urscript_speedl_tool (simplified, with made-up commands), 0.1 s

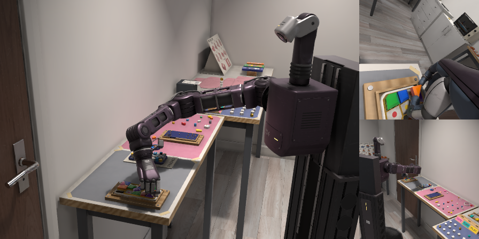R -70 647 1072, 0 100 0, 42 0 -91, 12, tips 14 21 90, 14 55 92, 6 36 60, -8 34 54, -18 33 48. Base. Camera 1500, 1 34 94, 100 -3 0

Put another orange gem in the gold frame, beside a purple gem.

speedl(in_tool([0.012, -0.006, 0.016, 0.00, 0.00, 0.00]), a=5)
rq_move(219)
set_thumb([0.000, 0.000, 0.000])
set_index([0.000, 0.000, 0.000])
set_middle([0.000, 0.000, 0.000])
set_ring([0.000, 0.000, 0.000])
set_little([0.000, 0.000, 0.000])
set_base([0.000, 0.000, 0.00])
